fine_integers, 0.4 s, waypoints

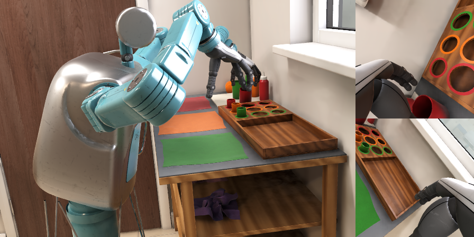R 480 -180 218, 0 0 -100, 87 50 0, 96, tips 15 -12 123, 21 106 124, 4 106 125. L 591 398 114, -3 23 -97, -99 9 5, 74, tips 15 -2 124, 22 -91 125, 4 -91 125. Base. Camera 405 -1194 442, -6 96 -28, 100 4 -9
47994,-18024,21803,15698,27209,41,9600,1502,-1201,12308,2122,10562,12426,404,10631,12533,59130,39793,11406,-20084,22225,2918,7389,1479,-236,12416,2154,-9110,12513,440,-9139,12492,0,0,0

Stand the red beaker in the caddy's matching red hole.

47999,-18049,21803,15814,27183,24,9600,1500,-1198,12309,2123,10560,12426,403,10630,12534,59858,41088,10549,-20058,22208,2919,7411,1482,-220,12414,2151,-9131,12512,444,-9160,12493,2,6,0
